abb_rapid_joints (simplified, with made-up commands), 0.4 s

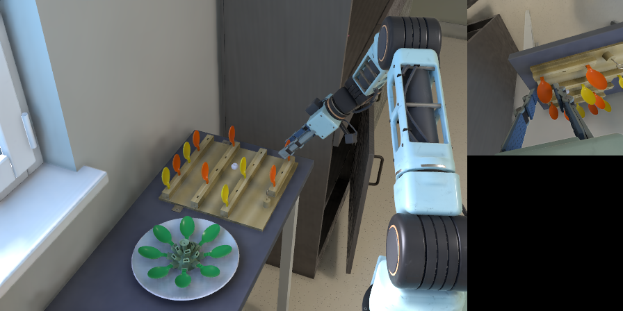R joints 70 59 2 80 55 41 68, 402 -544 70, 59 0 -80, 0 100 0, 41. Torso joints 371. Base. Camera 81 586 968, 31 -72 -62, -92 -39 0
MoveAbsJ [70.4,58.6,1.7,80.3,54.7,41.0,67.8], v10, fine, tool0;
g_MoveTo 41.0;
Set_torso [370.9];
Set_base [0.0,0.0,0.0];

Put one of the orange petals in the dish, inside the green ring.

MoveAbsJ [70.4,58.6,1.7,80.2,54.7,41.1,67.8], v10, fine, tool0;
g_MoveTo 28.3;
